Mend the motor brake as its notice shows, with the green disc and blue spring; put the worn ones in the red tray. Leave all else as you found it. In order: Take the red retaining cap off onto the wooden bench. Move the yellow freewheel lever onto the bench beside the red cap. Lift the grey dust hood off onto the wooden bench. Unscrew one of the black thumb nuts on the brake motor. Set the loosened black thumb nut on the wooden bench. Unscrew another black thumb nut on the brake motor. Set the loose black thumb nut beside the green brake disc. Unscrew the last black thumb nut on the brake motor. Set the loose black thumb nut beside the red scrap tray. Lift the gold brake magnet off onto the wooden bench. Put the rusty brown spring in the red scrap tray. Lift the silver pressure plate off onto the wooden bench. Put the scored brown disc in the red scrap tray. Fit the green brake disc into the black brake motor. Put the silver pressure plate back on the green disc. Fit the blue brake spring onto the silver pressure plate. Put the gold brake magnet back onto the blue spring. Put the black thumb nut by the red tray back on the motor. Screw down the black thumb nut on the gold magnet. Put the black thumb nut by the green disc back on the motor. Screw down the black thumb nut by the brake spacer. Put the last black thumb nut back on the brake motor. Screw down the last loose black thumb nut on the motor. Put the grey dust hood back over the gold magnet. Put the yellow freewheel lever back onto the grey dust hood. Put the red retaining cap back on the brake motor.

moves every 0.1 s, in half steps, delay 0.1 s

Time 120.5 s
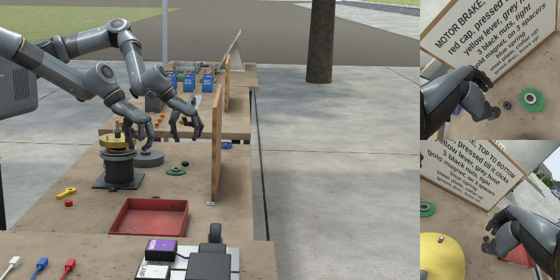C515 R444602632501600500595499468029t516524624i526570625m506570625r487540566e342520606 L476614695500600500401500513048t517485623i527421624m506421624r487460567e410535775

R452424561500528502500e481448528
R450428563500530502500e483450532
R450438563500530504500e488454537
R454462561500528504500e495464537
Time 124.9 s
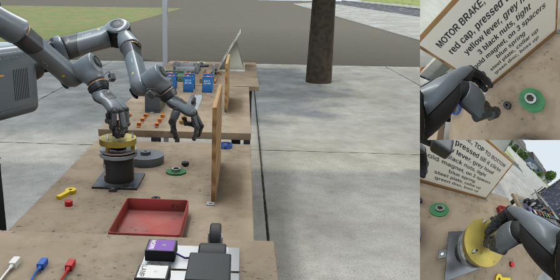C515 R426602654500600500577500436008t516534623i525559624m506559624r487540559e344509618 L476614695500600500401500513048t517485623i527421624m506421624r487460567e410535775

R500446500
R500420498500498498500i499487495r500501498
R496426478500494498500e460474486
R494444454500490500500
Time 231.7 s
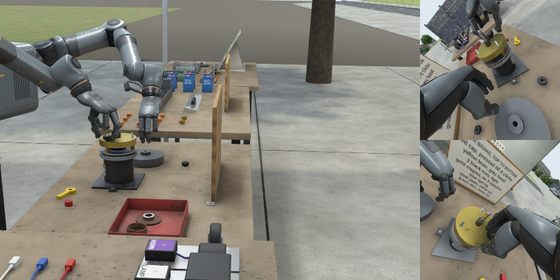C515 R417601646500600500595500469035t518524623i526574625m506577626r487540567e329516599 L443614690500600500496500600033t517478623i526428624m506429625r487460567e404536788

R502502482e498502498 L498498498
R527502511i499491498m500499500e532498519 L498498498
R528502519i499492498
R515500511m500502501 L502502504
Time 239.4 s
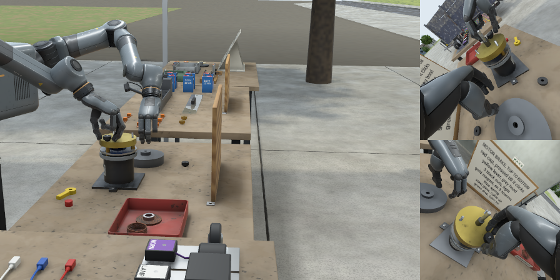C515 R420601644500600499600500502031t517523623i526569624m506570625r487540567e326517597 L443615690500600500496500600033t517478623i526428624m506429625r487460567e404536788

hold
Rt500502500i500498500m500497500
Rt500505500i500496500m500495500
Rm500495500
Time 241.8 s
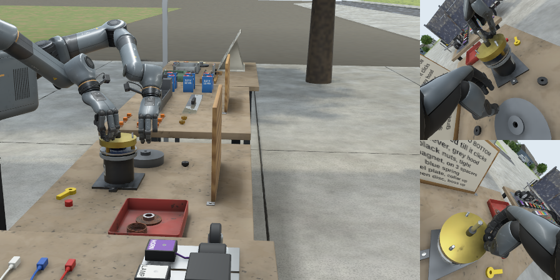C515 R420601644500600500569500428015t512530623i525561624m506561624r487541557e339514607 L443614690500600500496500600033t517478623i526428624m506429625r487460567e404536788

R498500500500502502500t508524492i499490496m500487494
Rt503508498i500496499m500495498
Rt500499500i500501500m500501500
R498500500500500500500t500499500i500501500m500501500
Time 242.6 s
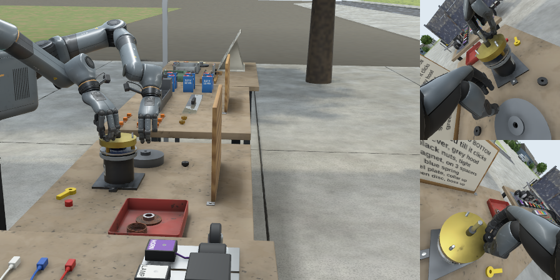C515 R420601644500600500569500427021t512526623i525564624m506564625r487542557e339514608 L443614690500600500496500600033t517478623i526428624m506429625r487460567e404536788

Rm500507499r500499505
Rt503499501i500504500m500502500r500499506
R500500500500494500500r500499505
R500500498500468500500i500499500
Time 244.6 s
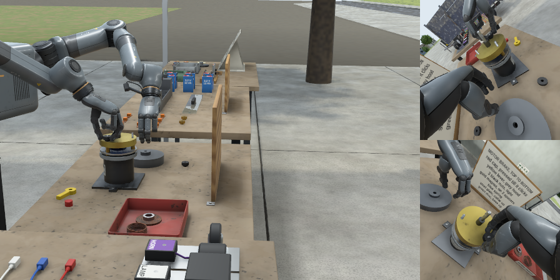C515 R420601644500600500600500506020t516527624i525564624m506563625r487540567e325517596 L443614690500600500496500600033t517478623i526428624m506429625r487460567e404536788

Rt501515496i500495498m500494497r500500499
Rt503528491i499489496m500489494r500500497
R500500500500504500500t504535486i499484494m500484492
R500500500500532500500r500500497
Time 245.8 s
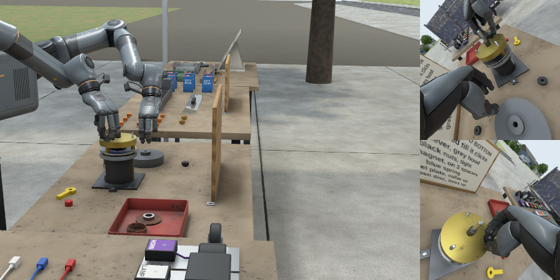C515 R420601645500600500569500428014t509530622i525560623m506562624r487541558e339514607 L443614690500600500496500600033t517478623i526428624m506429625r487460567e404536788

Rt516532487r500501499
Rt512525491i499490497m500487494
Rt504509498i500496499m500496498
Rt498500500i500499500m500502501r500499501
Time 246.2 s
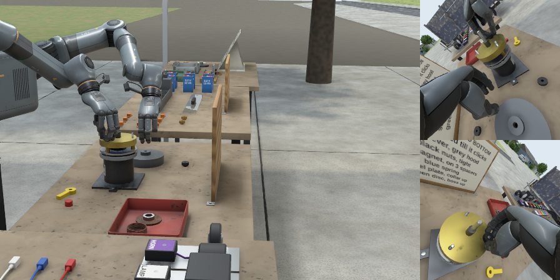C515 R419601644500600500569500428014t512530623i525563624m506559623r487542557e339514607 L443614690500600500496500600033t517478623i526428624m506429625r487460567e404536788

Rt498498500i500499499m500504501
Ri500500499m500504500
Rt500498499i500501499m500504500
Rt501494500i500505500m500506500r500500501
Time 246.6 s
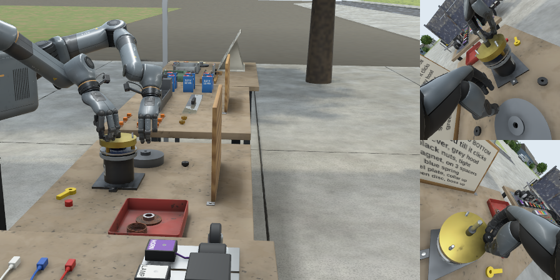C515 R420601644500600500569500427019t509528623i525564624m506564624r487541558e339514607 L443614690500600500496500600033t517478623i526428624m506429625r487460567e404536788

Rt504493501i501510501m500507501r500500504
Rt506495501r500499506
Ri500504501m500503500r500499506
Rt503500500i500499500r500500504
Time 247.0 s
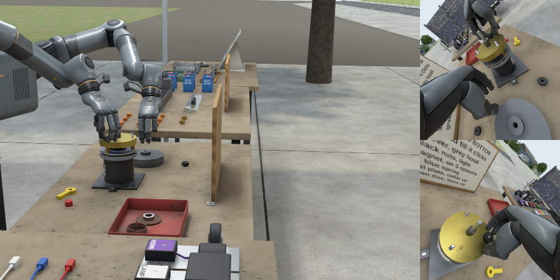C515 R420601644500600500569500427033t513522623i526572624m506570625r487540562e339514607 L443614690500600500496500600033t517478623i526428624m506429625r487460567e404536788

Rt502500500i500498500
Rr500500502
Rr500500501
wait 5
R498498498
hold
R500500500
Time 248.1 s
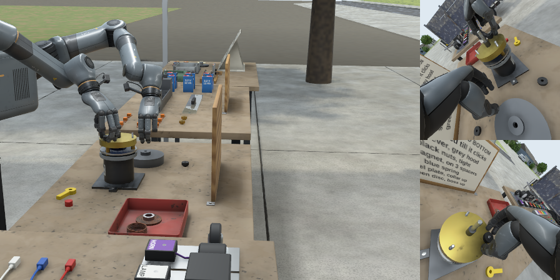C515 R420601644500600500569500427033t517522623i526571624m506571624r487540567e339514607 L443614690500600500496500600033t517478623i526428624m506429625r487460567e404536788

hold
R500490500 L504500502500494500500
R500472500 L512502501500484500500
R497454490 L520502502500476500500
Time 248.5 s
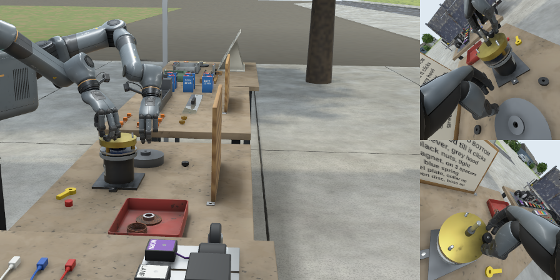C515 R420600644500600500569500427033t517522623i526571624m506571624r487540567e338514607 L444614690500600500492500600033t517478623i526428624m506429625r487460567e404536788

R493444473 L524502504500468500500
R489446447 L529504505500464500500e498488498
R487456423 L530504503500462500500
R485462411e436498466 L530504503500462498500
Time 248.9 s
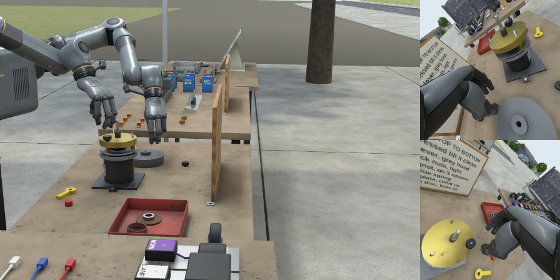C515 R418588636500600500569500428033t517522623i526571624m506571624r487540567e331511604 L450615691499600500468500595033t517478623i526428624m506429625r487460567e403534787

R483464407e435502470 L531506505500462498500
R483462409e439508472 L531504505500462500500
R485462409e443512475 L531504505500462500500
R485464409e448512479 L531504505500462500500
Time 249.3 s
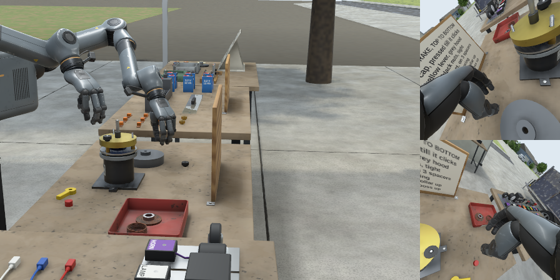C515 R415580615500600500569500428033t517522623i526571624m506571624r487540567e316512596 L457616692500600500442500582033t517478623i526428624m506429625r487460567e404535787

R483464409e450512481 L531506505500462500500
R484464413e458512486 L531504505500462498500
R486468421e465512489 L531504505500462498500
R490476439e475508492 L531504505498462500500
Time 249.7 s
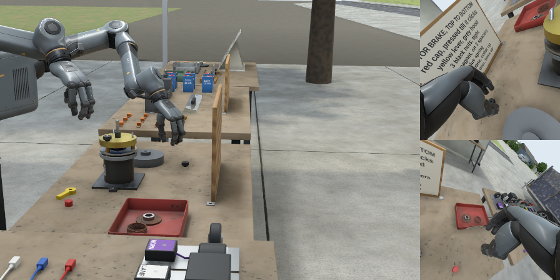C515 R411572596500600501569500428033t517522623i526571624m506571624r487540567e305515592 L464617693500600501421500562033t517478623i526428624m506429625r487460567e406537785

R494484460 L531504505498462500500
R496490480 L533504505500462500500
L531506505500462500500
L529510505500464498500
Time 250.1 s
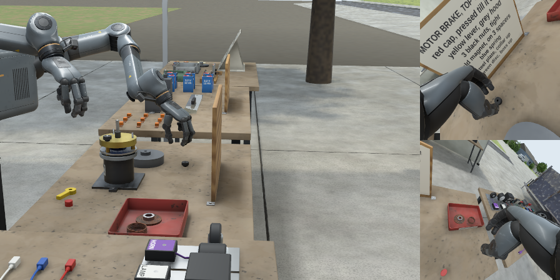C515 R410569588500600501569500428033t517522623i526571624m506571624r487540567e301516591 L470618694500600500408500539033t517478623i526428624m506429625r487460567e409539781

R500500500 L527516505500466498500
L520522502500474500500
L510526501502486500500
L504520502e505504487
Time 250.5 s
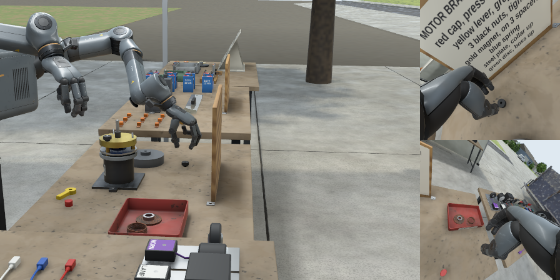C515 R410569588500600500569500428033t517522623i526571624m506571624r487540567e301516591 L476622695500600500401500514033t517478623i526428624m506429625r487460567e411542776

L500510500500500500500
hold
hold
hold
L500510502
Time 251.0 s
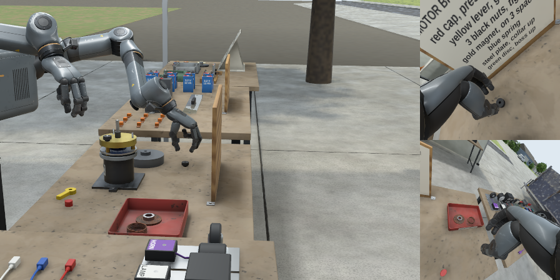C515 R410569588500600500569500428033t517522623i526571624m506571624r487540567e301516591 L476624695500600500401500514033t517478623i526428624m506429625r487460567e412543774

L500520504
L500536504
L500546502
L500544500500498500500
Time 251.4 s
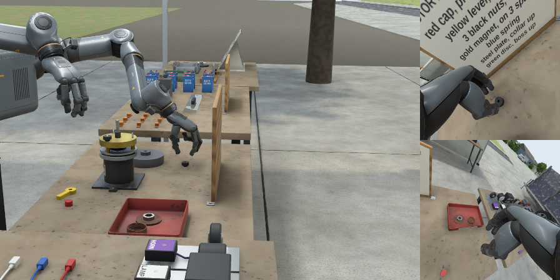C515 R410569588500600500569500428033t517522623i526571624m506571624r487540567e301516591 L476629695500600500401500514033t517478623i526428624m506429625r487460567e412545774

L502536500
L500526500
L498516500
hold
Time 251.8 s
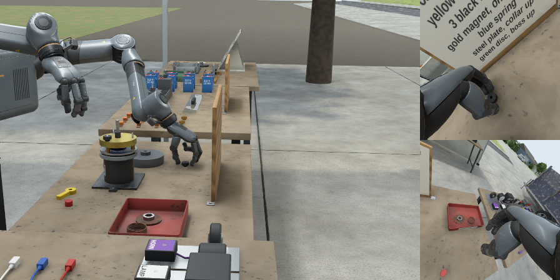C515 R410569588500600500569500428033t517522623i526571624m506571624r487540567e301516591 L476637695500600501401500513033t517478623i526428624m506429625r487460567e414550772

hold
L500504500t500498500i500502500m500503500
Lt500496500i500504500m500505500
Lm500505500
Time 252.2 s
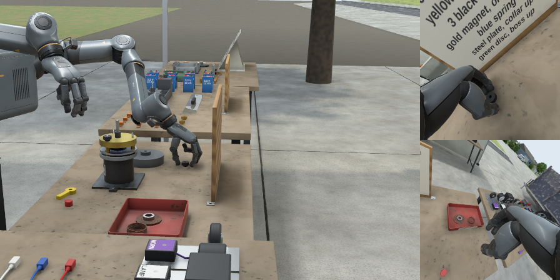C515 R410569588500600500569500428033t517522623i526571624m506571624r487540567e301516591 L476638695500600500401500513031t516478623i526429624m506430625r487460567e414550772

Li500504500m500505500
Lt501496500i500504500m500505500
Lt501496500i500504500m500505500
Lt501495500i500504500m500505500
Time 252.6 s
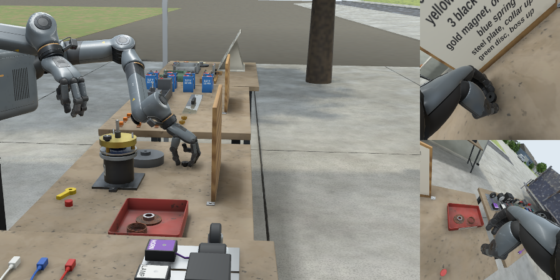C515 R410569588500600500569500428033t517522623i526571624m506571624r487540567e301516591 L476638695500600500401500513024t516476623i525434624m506436625r487460567e414550772

L502504502t501495500i500504500m500505500
Lt500494500i500504500m500505500
Lt500499500i500504500m500501500
Lt500497499i500501500m500501499
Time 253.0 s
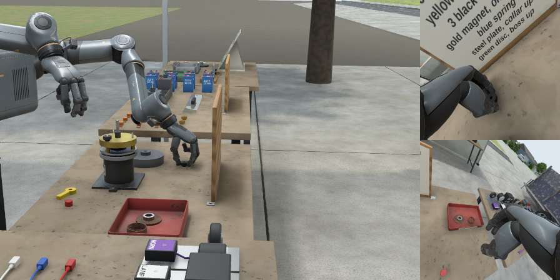C515 R410569588500600500569500427033t517522623i526571624m506571624r487540567e301516591 L476637695500600500401500513019t516475624i525438625m506441625r487460567e414550772

Lt501490498i500503499m500504498r500500499
Lt502482496i500506498m500508497r500500497
Lt502477494i499508497m500510496
Li499508497r500500497
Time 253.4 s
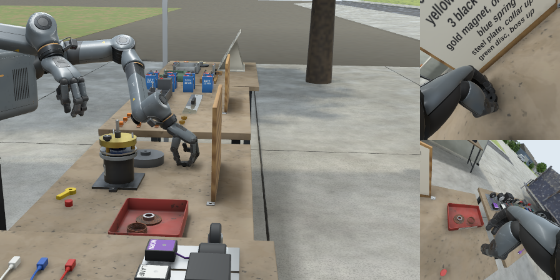C515 R410569588500600500569500427033t517522623i526571624m506571624r487540567e301516591 L476638695500600500401500513016t517474624i525439625m506442625r487460565e414550772

Lt502478494i499510497m500511496r500500497
Lm500511495r500500497
Lr500500497
hold
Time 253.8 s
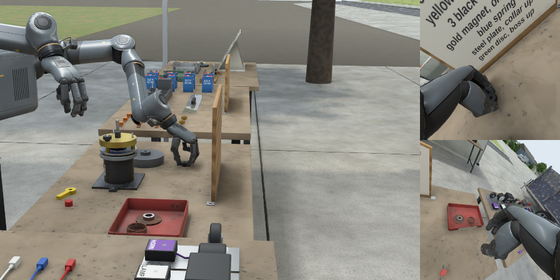C515 R410569588500600500569500427033t517522623i526571624m506571624r487540567e301516591 L476638695500600500401500513016t516473624i525440625m506442625r487460561e414550772

L500504502m500510495r500500497
L500500502
L500494502e500490498
L500482502r500499499
L498470498
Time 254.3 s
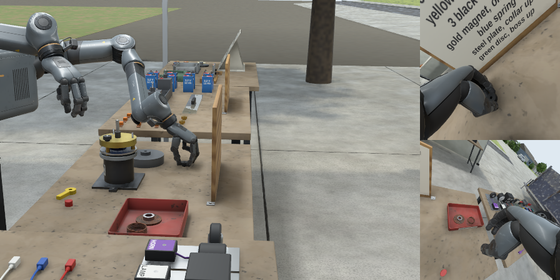C515 R410569588500600500569500427033t517522623i526571624m506571624r487540567e301516591 L476637695500600500401500513015t516473624i525439625m506442625r487460558e414549772

L485454491500498500500
L468442481500496500500r500499499
L451438471500492500500
L436440464500488500500e497468490
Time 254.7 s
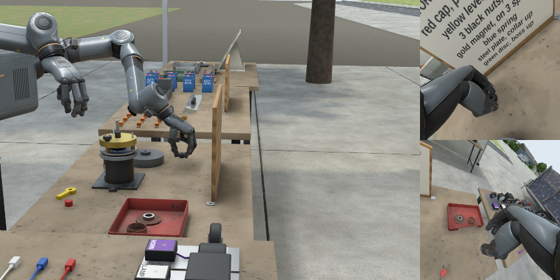C515 R410569588500600500569500428033t517522623i526571624m506571624r487540567e301516591 L473628693500600500401500511015t516473624i525439625m506442625r487459557e412545774

R500500500 L430440461500488500500e498466482
L430440459500488500500e498468482
L430442459500488502500e500470474
L430442459500488502500
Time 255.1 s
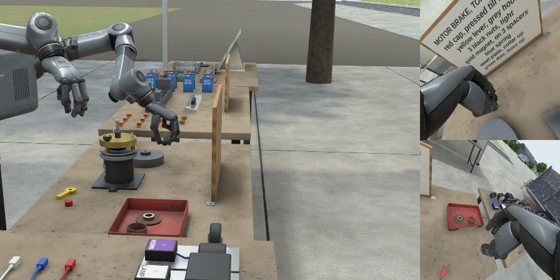C515 R410569588500600500569500428033t517522623i526571624m506571624r487540567e301516591 L458614685501600500400501502015t516473624i525439625m506442625r487458557e412538771

L430440459500488500500
L430442459500488500500
L432442460502488502500
L432440460502488502500
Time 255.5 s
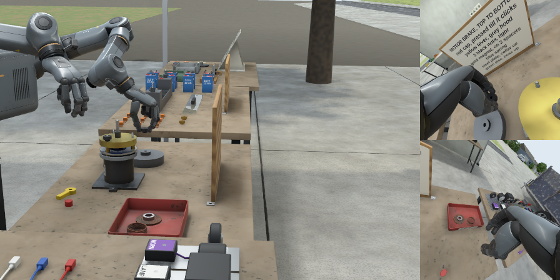C515 R410569588500600500569500427033t517522623i526571624m506571624r487540567e301516591 L443601676501600499400501493015t516473624i525439625m506442625r487458557e412532764

L432440458500488502500e491462451
L432446460500488500500
L445462469500490500500
L459482476500494502500
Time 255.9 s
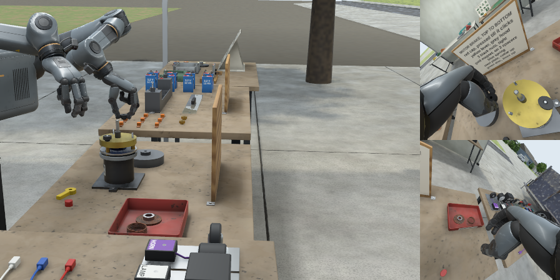C515 R410569588500600500569500427033t517522623i526571624m506571624r487540567e301516591 L427589667501600500401501483015t516473624i525439625m506442625r487458557e410524754

L479504488500496502500
L494514497
L500512500
hold
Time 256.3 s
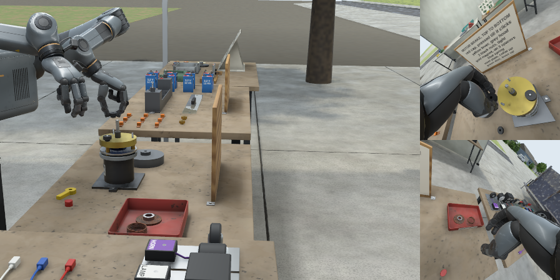C515 R410569588500600500569500427033t517522623i526571624m506571624r487540567e301516591 L422588664500600500402500480015t516473624i525439625m506442625r487458557e410524749

hold
L500500500
L500502500
L500508500
L498516500
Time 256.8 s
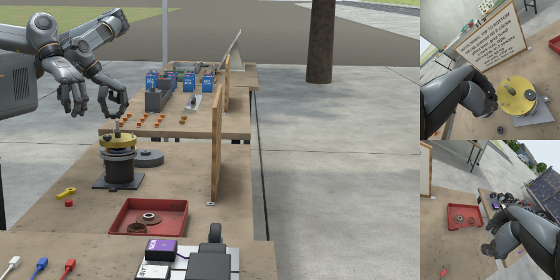C515 R410569588500600500569500428033t517522623i526571624m506571624r487540567e301516591 L422589664500600500402500480015t516473624i525439625m506442625r487458557e410524749

L498526500
L498534500
L498530500
L500520500
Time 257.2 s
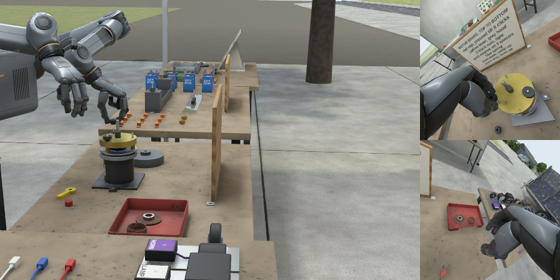C515 R410569588500600500569500428033t517522623i526571624m506571624r487540567e301516591 L421593664500600500402500480015t516473624i525439625m506442625r487458557e411526748

L500514500
L500510500
hold
hold
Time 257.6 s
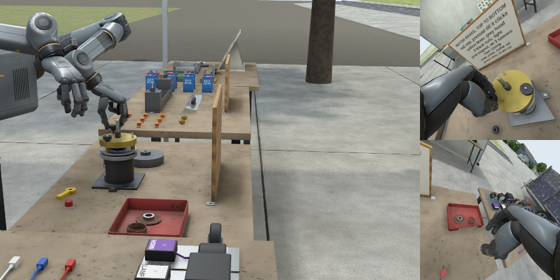C515 R410569588500600500569500428033t517522623i526571624m506571624r487540567e301516591 L421598664500600500402500480015t516473624i525439625m506442625r487458557e412528747

hold
L500506500
L500514500
L500516500
L500512500e500498496
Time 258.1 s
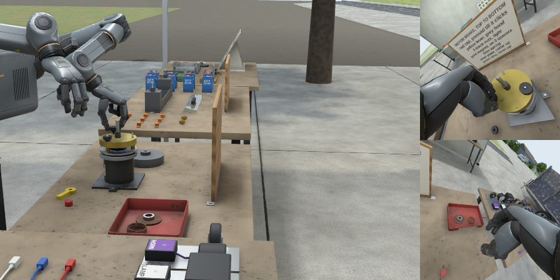C515 R410569588500600500569500428033t517522623i526571624m506571624r487540567e301516591 L421599664500600500402500480015t516473624i525439625m506442625r487458557e412529747

L500506500
hold
hold
L500504500
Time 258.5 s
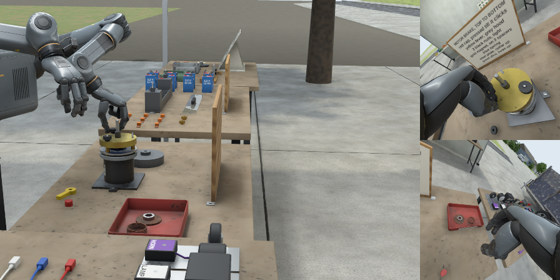C515 R410569588500600500569500428033t517522623i526571624m506571624r487540567e301516591 L421600664500600500402500480015t516473624i525440625m506442625r487458557e412529747

Lt502483496i499507498m500507497r500499500
L500502500t501494499i500502499m500503499
Lt500501500i500499500m500499500r500501500
L500502500t500501500i500499500m500499500r500501500
Lt500502500i500498500m500498500
L500500500t500502500i500498500m500498500
Lt500505500i501493500m500493500r500500502
Lt500506499i501491500m500488499r500501505
L500498500t500503500m500490500r500501505
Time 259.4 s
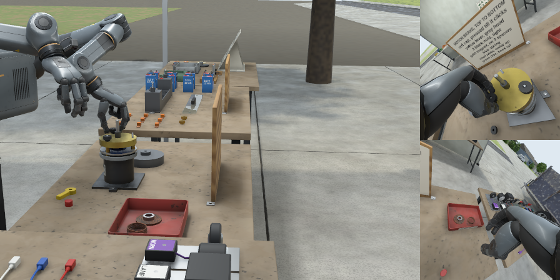C515 R410569588500600500569500427033t517522623i526571624m506571624r487540567e301516591 L422601664500600500402500480023t516477624i525436625m506438625r487458557e412529747

Lt501499500r500501506
Li500499500r500500505
Lm500501500r500500504
L496498498t500499500i500501500m500501500
